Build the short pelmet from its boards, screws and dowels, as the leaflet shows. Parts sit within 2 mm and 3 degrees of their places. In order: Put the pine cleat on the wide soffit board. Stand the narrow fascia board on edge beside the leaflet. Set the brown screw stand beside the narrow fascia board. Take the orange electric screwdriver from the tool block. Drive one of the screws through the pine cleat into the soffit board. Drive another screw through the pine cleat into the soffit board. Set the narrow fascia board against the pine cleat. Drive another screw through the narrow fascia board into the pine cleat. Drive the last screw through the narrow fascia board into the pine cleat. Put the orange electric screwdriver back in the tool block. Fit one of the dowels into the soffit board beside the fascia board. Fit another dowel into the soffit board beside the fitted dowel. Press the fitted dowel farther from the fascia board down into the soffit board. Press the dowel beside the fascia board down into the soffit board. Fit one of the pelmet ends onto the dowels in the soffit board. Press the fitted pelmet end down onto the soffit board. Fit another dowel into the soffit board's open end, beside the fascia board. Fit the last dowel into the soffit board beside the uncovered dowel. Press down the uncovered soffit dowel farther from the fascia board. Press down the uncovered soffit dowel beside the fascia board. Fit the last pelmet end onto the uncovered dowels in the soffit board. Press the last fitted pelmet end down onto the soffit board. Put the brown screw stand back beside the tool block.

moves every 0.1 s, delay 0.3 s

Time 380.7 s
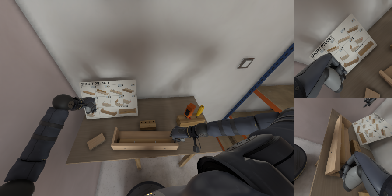C546 R545679322499600501406498535000t521543580i518542622m506544575r490540566l477538560e620574294 L418634349500600500490500401000t522456581i518452625m506457575r490460566l478461560e399610252

Ri498509503
Ri498509503
Ri498510503 Lt499500508i499491503m500500504r500500501
Ri498511504 Lt498508529i499472505m499498521r500502514l500502505
Ri498512504 Lt495532542i501456502m498478541r499493538l500500526
Ri497512504 Lt495551534i503457499m498445545r498456553l497475546
Ri497516505 Lt496547516i504465495m499446529r498438542l493440539
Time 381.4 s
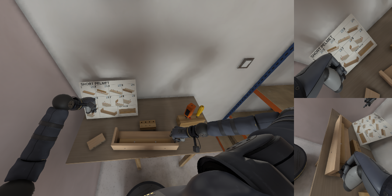C546 R545679321499600501406499535000t521543581i518542622m506544575r490540566l477538560e620574294 L418634349500600500490500401000t521456585i517448626m506457577r490460567l478461560e399610252

Ri496518505 Lt498530501m500458510r499447518l494437517
Lt499512498m500481500r500469500l498461499
Ri496519505 Lr500487498l500486495
Ri496519505 Lr500493499l501495497
R505513498i496519505 L501502501500499500500t500496501i500503500m500504500r500504500l500501500
